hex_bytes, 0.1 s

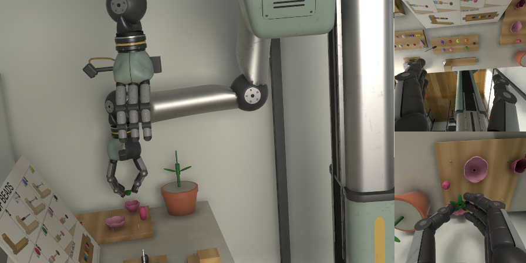R -231 490 1467, -2 100 0, -99 -2 -17, 19, tips 0 -19 145, 23 15 146, 0 18 147, -23 15 146. L -134 236 1093, 0 100 0, 3 0 100, 126, tips 0 76 145, 23 -74 147, 0 -74 147, -23 -74 147. Base. Camera 589, -2 23 97, 100 8 0

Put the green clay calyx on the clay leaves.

7F47B575A80880E732F858008008008008008008007F18018008008007FE8057FF800800800000800800800800800800800800800800800800800800800
